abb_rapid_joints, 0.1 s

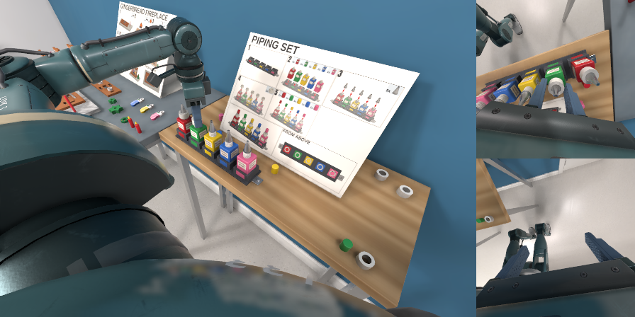R joints 119 80 -82 127 -63 114 -127, 287 -326 242, 0 0 -100, 0 -100 0, 110. L joints 57 86 -51 105 89 -97 166, 376 465 95, -1 1 -100, 52 85 0, 34. Torso joints 365. Base. Camera 89 54 434, 52 47 -72, 67 -75 0
T_ROB_R: MoveAbsJ [118.7,80.3,-82.4,127.3,-62.8,114.5,-126.8], vmax, fine, tool0;
T_ROB_R: g_MoveTo 110.0;
T_ROB_L: MoveAbsJ [56.8,86.0,-50.9,104.9,89.2,-96.9,166.5], vmax, fine, tool0;
T_ROB_L: g_MoveTo 33.6;
Set_torso [365.0];
Set_base [0.0,0.0,0.0];

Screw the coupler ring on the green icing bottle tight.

T_ROB_L: MoveAbsJ [56.4,86.2,-50.5,105.2,89.1,-96.7,149.5], vmax, fine, tool0;
T_ROB_L: g_MoveTo 24.9;
Set_base [0.0,0.1,0.0];
